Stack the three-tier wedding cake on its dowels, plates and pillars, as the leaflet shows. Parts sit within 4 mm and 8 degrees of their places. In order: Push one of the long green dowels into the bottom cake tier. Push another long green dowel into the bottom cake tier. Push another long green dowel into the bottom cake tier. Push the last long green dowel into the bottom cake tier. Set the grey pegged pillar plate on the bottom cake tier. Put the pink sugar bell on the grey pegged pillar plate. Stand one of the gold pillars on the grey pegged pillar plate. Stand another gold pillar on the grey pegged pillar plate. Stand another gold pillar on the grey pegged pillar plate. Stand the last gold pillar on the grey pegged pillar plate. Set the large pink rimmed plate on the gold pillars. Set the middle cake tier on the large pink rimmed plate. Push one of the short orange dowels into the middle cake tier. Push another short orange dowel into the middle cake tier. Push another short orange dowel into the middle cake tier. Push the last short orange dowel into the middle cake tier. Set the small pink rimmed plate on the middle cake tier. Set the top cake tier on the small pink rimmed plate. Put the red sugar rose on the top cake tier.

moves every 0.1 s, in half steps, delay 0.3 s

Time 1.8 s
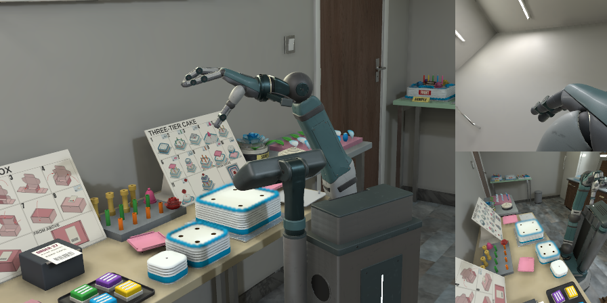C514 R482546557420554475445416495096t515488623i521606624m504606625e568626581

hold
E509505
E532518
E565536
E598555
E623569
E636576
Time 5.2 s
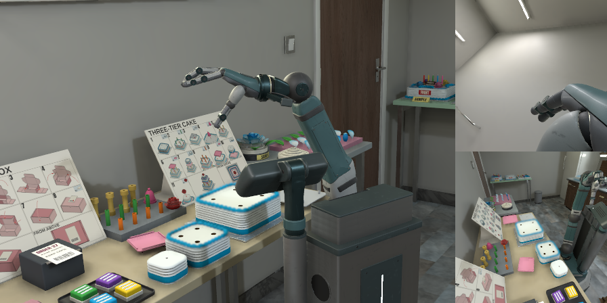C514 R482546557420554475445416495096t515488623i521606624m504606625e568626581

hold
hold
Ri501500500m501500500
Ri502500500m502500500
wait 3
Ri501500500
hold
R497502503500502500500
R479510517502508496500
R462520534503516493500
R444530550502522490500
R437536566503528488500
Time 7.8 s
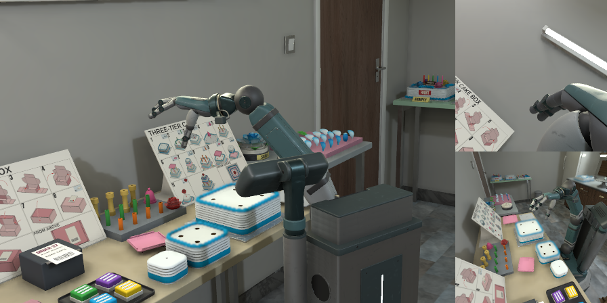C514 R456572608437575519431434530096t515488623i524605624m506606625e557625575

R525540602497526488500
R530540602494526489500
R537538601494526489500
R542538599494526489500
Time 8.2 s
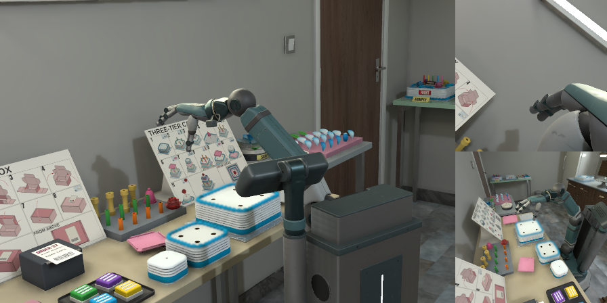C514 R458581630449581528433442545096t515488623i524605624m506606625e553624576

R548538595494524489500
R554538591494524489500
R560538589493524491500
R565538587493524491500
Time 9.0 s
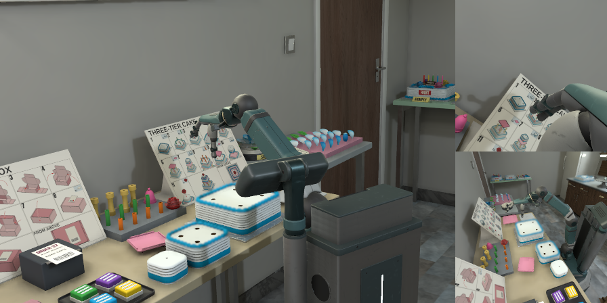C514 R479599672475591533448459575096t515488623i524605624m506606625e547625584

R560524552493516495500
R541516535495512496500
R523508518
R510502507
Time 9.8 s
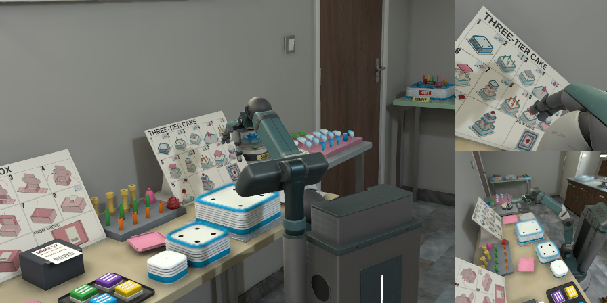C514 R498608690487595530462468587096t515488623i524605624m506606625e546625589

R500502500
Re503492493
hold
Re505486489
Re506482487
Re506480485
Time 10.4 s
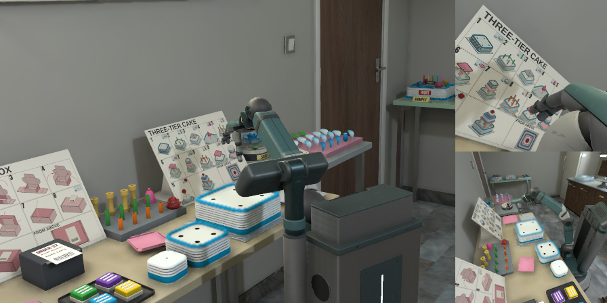C514 R498608690487595530462468587096t515488623i524605624m506606625e547625589

Re506480485
R500500500e506478485
Re506476485
Re507474483
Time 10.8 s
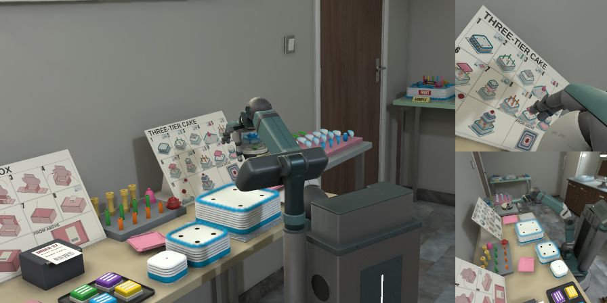C514 R498608690487595530462468587096t515488623i524605624m506606625e548621586

Re507472483
Re507472483
Re507470483
Re507466483
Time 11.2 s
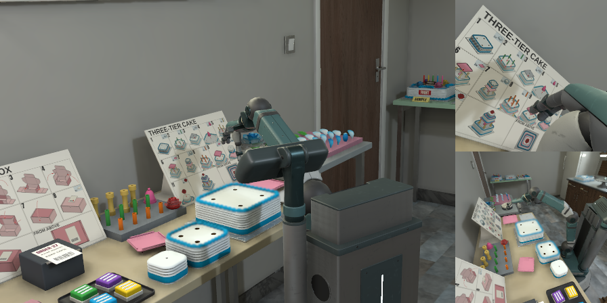C514 R498608690487595530462468587096t515488623i524605624m506606625e549616583

Re507464483
Re507464483
Re507464483
Re506462485
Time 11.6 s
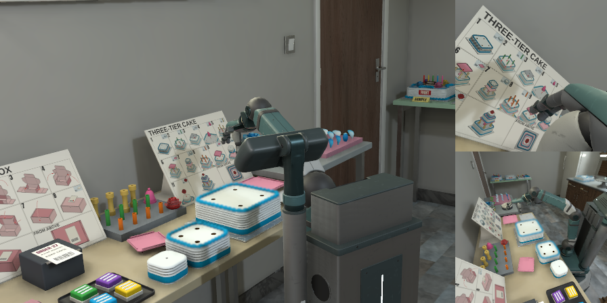C514 R498608690487595530462468587096t515488623i524605624m506606625e551607578

Re506460485
Re506460485
Re506460487
Re505460489
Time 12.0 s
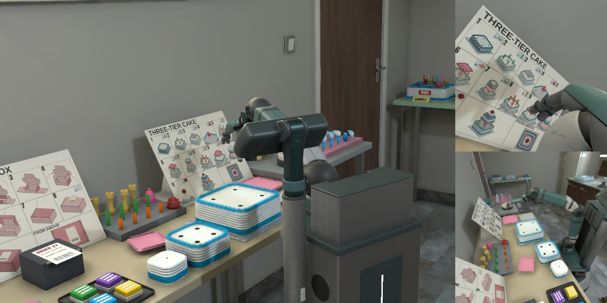C514 R498608690487595530462468587096t515488623i524605624m506606625e553599575

R500500500e505460489
Re504460491
Re503460493
Re503460493
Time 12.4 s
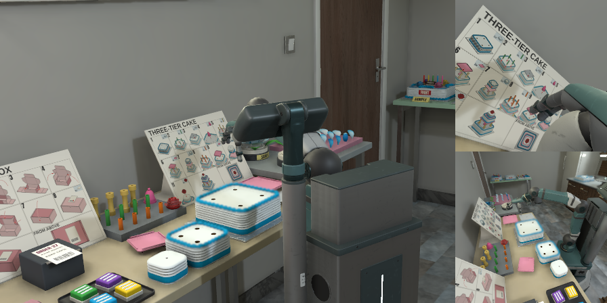C514 R498608690487595530462468587096t515488623i524605624m506606625e553592573

Re502460494
Re502460494
Re502460496
Re502460496
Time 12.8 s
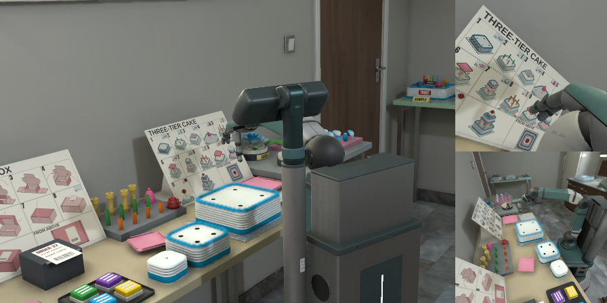C514 R498608690487595530462468587096t515488623i524605624m506606625e554583571

Re501460498
Re501460498
Re500460500
Re500460500
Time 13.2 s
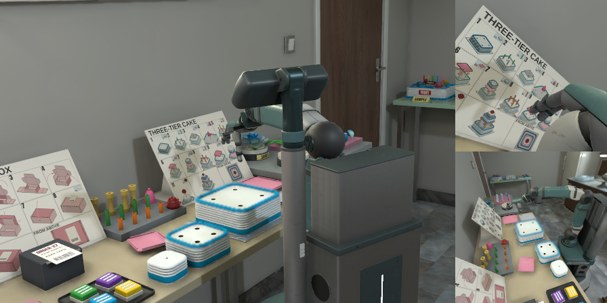C514 R498608690487595530462468587096t515488623i524605624m506606625e555574571

Re499460502
Re499460502
Re498460504
Re498460504
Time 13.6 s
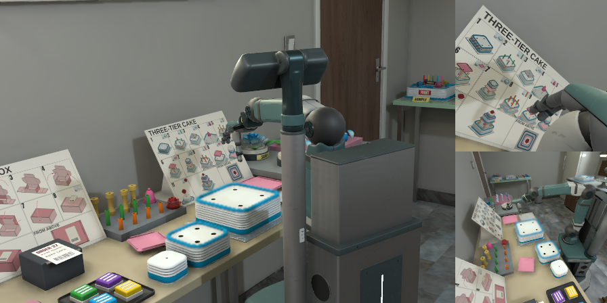C514 R498608690487595530462468587096t515488623i524605624m506606625e555565570

Re498460506
Re498460506
Re497460507
Re497460507
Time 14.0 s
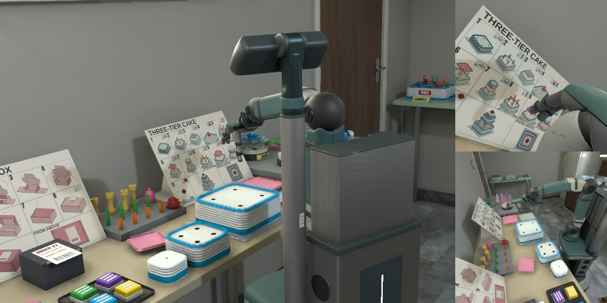C514 R498608690487595530462468587096t515488623i524605624m506606625e554554572

Re496460509
Re495460511
Re495460511
Re495460511
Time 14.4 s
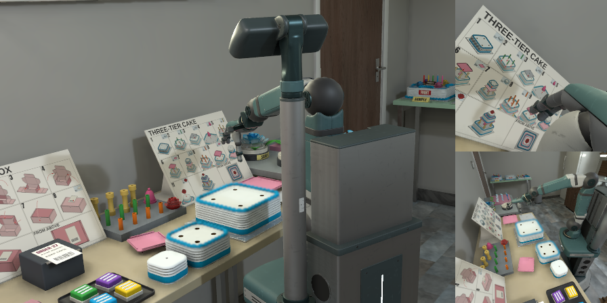C514 R498608690487595530462468587096t515488623i524605624m506606625e554548573

Re494460513
Re494462513
Re495468511
R500498500e496474509
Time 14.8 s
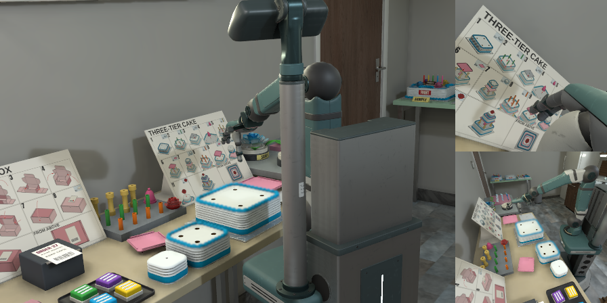C514 R498608690487595530462468587096t515488623i524605624m506606625e552537576

Re496476509
Re496478509
Re497480507
R500498500e497484507
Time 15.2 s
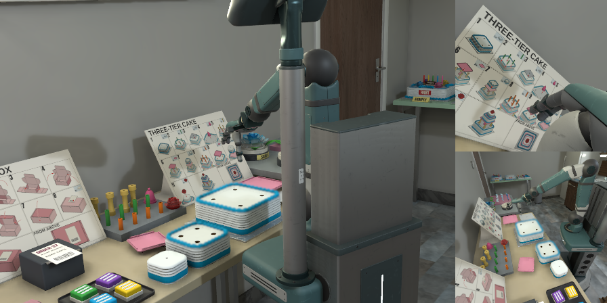C514 R498608690487595530462468587096t515488623i524605624m506606625e551530578

Re498486506
hold
Re498490506
R500498500
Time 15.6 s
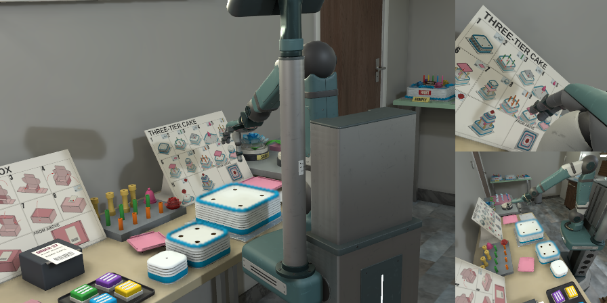C514 R498608690487595530462468587096t515488623i524605624m506606625e551527580

hold
hold
hold
hold
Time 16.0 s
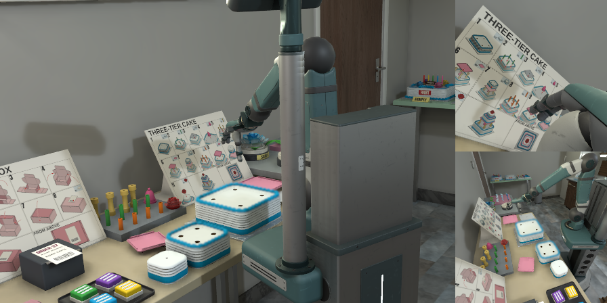C514 R498608690487595530462468587096t515488623i524605624m506606625e550525581

hold
R500500500e498492506
Re496486509
Re495480511
R500502500e494478513
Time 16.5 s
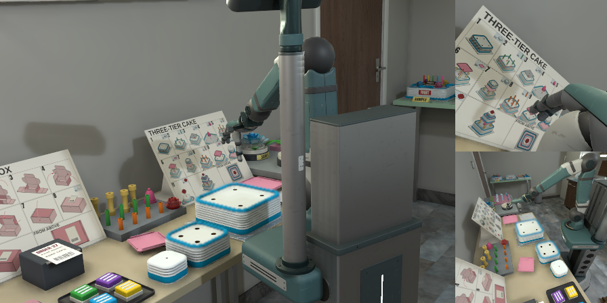C514 R498608690487595530462468587096t515488623i524605624m506606625e550525581

Re493472517
Re491468520
Re490464524
Re489464526
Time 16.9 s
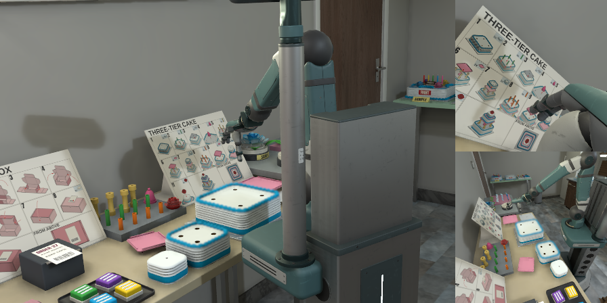C514 R498608690487595530462468587096t515488623i524605624m506606625e549521583

Re489464526
Re488464528
Re488466528
Re490472524
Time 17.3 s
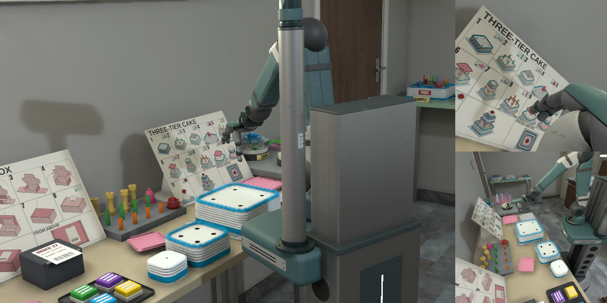C514 R498608690487595530462468587096t515488623i524605624m506606625e546512589

Re491476520
R500498500e493480517
Re495486511
R500498500
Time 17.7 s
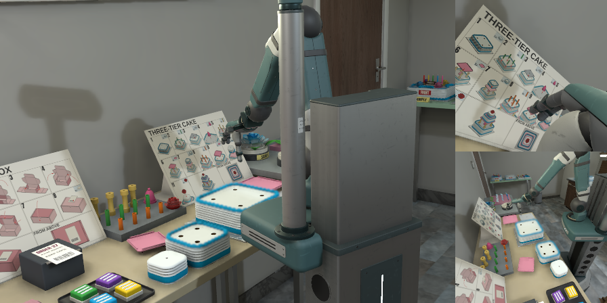C514 R498608690487595530462468587096t515488623i524605624m506606625e544507594

hold
hold
hold
E504500
E515502
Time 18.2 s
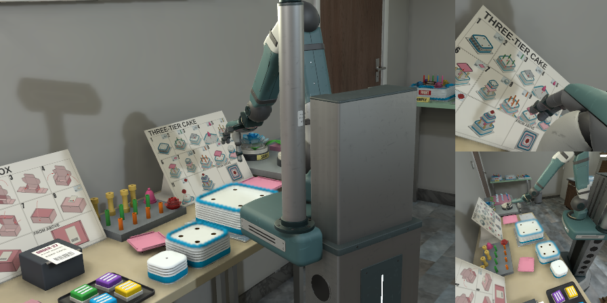C514 R498608690487595530462468587096t515488623i524605624m506606625e543504596

E534504
E557507
E580509
E603512
E623514
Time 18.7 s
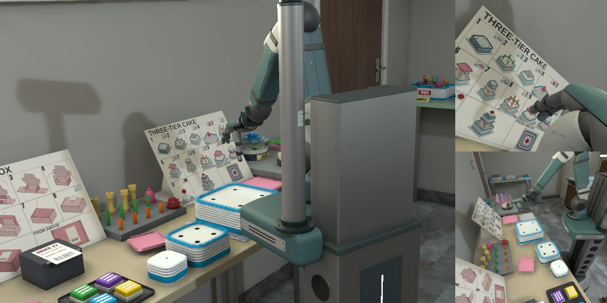C514 R498608690487595530462468587096t515488623i524605624m506606625e543504596

E641516
E656518
E668519
E676520
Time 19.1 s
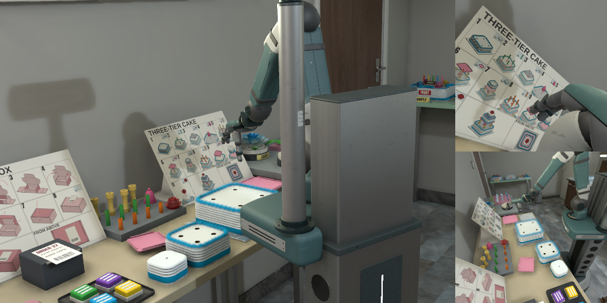C514 R498608690487595530462468587096t515488623i524605624m506606625e543504596

E681521
E682521
E680521
E673520
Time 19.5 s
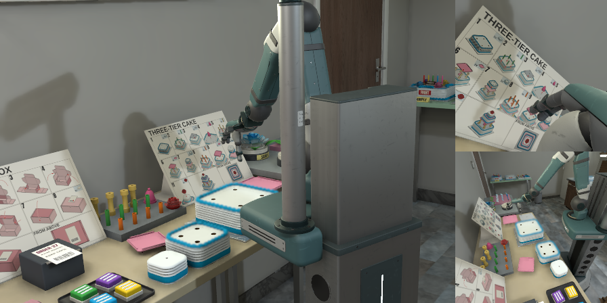C514 R498608690487595530462468587096t515488623i524605624m506606625e543504596

E663519
E650517
E633515
E614513
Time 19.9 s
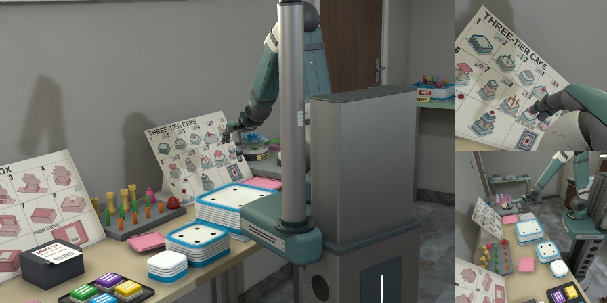C514 R498608690487595530462468587096t515488623i524605624m506606625e543504596

E593511
E569508
E544505
hold
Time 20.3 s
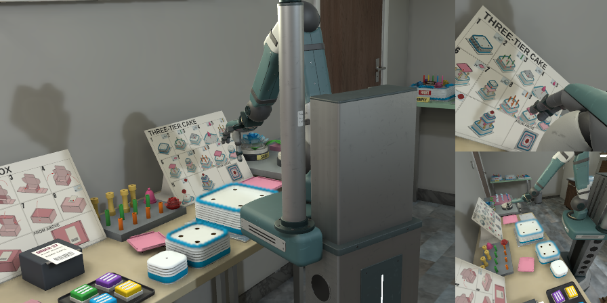C514 R498608690487595530462468587096t515488623i524605624m506606625e543504596

hold
hold
hold
hold
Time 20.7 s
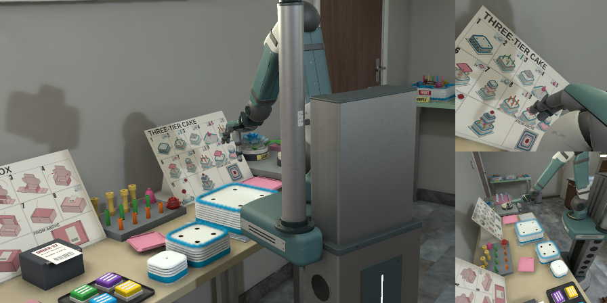C514 R498608690487595530462468587096t515488623i524605624m506606625e543504596

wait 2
E496500
E484498
E464496
E441493
E418491
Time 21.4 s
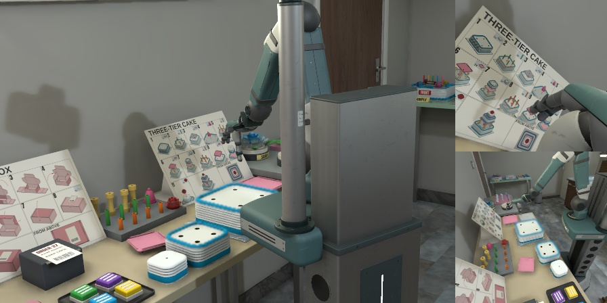C514 R498608690487595530462468587096t515488623i524605624m506606625e543504596

E395488
E375486
E357484
E343482
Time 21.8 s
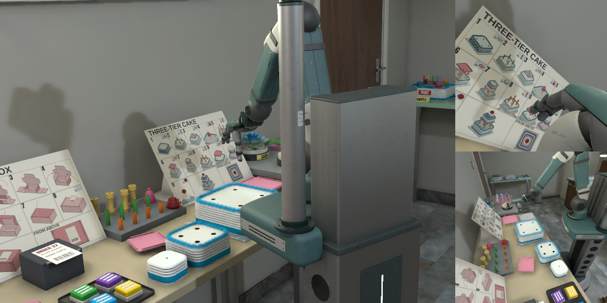C514 R498608690487595530462468587096t515488623i524605624m506606625e543504596

E332480
E324479
E319479
E318479
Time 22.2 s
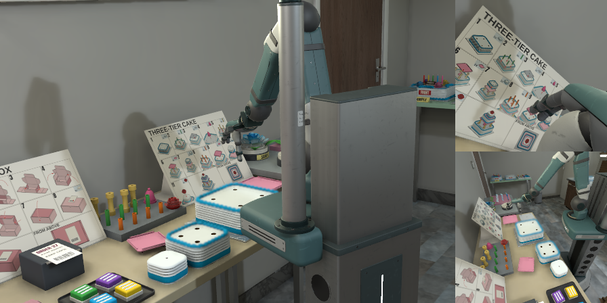C514 R498608690487595530462468587096t515488623i524605624m506606625e543504596

E321480
E328480
E338482
E352483
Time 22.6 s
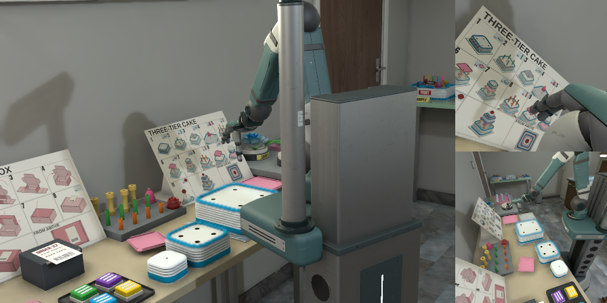C514 R498608690487595530462468587096t515488623i524605624m506606625e543504596

E368485
E388487
E409489
E433492
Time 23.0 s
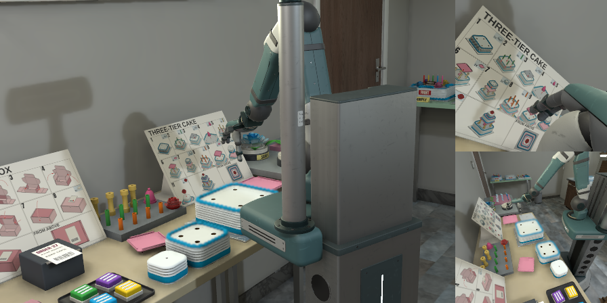C514 R498608690487595530462468587096t515488623i524605624m506606625e543504596

E458495
hold
hold
hold
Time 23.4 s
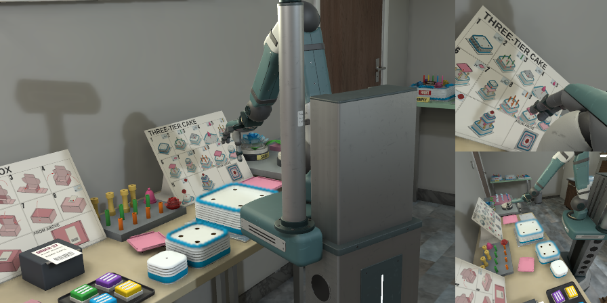C514 R498608690487595530462468587096t515488623i524605624m506606625e543504596

hold
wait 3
B499500503
B496500511
B492500522
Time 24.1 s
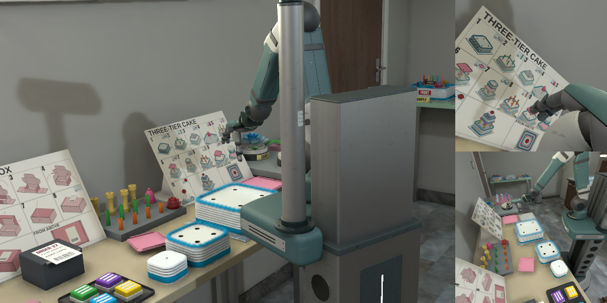C514 R498608690487595530462468587096t515488623i524605624m506606625e543504596

B489500533
R499500497 B485499543
B482499552
B479499559
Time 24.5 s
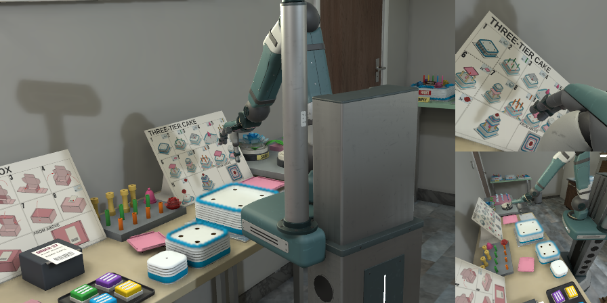C514 R495608687486595529459468585096t515488623i524605624m506606625e543504594

B477499566
B475498572
B474498576
R498498499 B473498576
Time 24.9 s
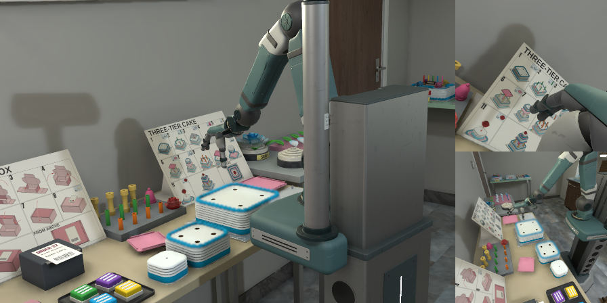C514 R481608669482595527447468578096t515488623i524605624m506606625e543504585

B472498576
B473498577
R502500499 B474498574
R500502500500500500500 B475498570
